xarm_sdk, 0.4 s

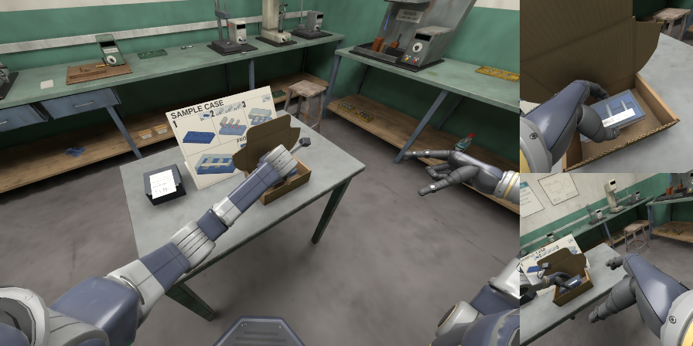R 461 -383 241, 17 84 -52, 98 -15 9, 96, tips 15 -12 123, 23 106 124, 6 106 126, -10 40 66, -21 39 60. L 619 -50 68, 20 -30 -93, -83 -56 0, 60, tips 16 -9 124, 23 -84 125, 6 -83 126, -10 -43 56, -22 -42 51. Base. Camera 114 1 595, 68 3 -73, 3 -100 0
right.set_servo_cartesian([461.1, -383.4, 241.3, 170.6, -58.5, 89.2])
right.set_gripper_position(850)
right.move_thumb(15.0, -12.0, 123.0)
right.move_index(23.5, 105.6, 124.4)
right.move_middle(6.3, 106.1, 125.7)
right.move_ring(-9.9, 39.9, 65.8)
right.move_little(-21.5, 39.3, 59.9)
left.set_servo_cartesian([618.6, -50.1, 67.9, 179.8, -21.5, -55.9])
left.set_gripper_position(531)
left.move_thumb(15.8, -8.5, 124.3)
left.move_index(23.5, -83.6, 125.5)
left.move_middle(5.9, -83.5, 125.7)
left.move_ring(-9.7, -43.1, 55.7)
left.move_little(-21.7, -41.5, 50.9)
base.move(0.0, 0.0, 0.0)

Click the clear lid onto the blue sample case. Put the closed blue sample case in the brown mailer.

right.set_servo_cartesian([461.0, -383.4, 241.4, 170.4, -58.4, 89.4])
right.move_thumb(15.0, -12.0, 123.6)
right.move_index(23.7, 105.3, 124.8)
right.move_middle(6.4, 106.3, 125.7)
right.move_ring(-9.9, 39.9, 65.4)
right.move_little(-21.3, 39.3, 59.9)
left.set_servo_cartesian([618.6, -50.0, 32.4, 180.0, -21.5, -56.2])
left.set_gripper_position(400)
left.move_thumb(18.8, -40.6, 119.3)
left.move_index(22.7, -66.9, 124.3)
left.move_middle(5.8, -68.5, 122.1)
left.move_ring(-9.8, -43.2, 55.4)
left.move_little(-21.2, -41.1, 51.8)
